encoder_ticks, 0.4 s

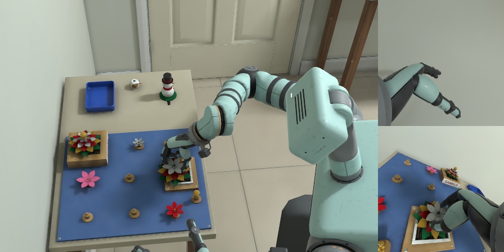R joints 79 50 -45 127 88 -123 134, 532 -74 850, 4 24 -97, 99 -15 1, 22, tips 13 15 104, 13 62 105, 5 37 58. L joints 40 74 60 136 -147 96 -91, 410 364 1248, 77 -62 14, -59 -79 -18, 81, tips 13 10 103, 18 -89 104, 3 -90 105. Torso joints 98. Camera 280 731 1917, 17 -66 -73, -96 -26 1
2950,2616,1540,3491,3051,654,3571,22,13,15,104,13,62,105,5,37,58,2508,2891,2735,3591,378,3142,1018,81,13,10,103,18,-89,104,3,-90,105,98

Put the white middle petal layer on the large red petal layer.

2950,2616,1540,3491,3051,654,3572,27,13,11,104,12,66,105,5,37,59,2508,2891,2736,3591,379,3142,1018,81,13,10,103,18,-89,104,3,-89,105,98
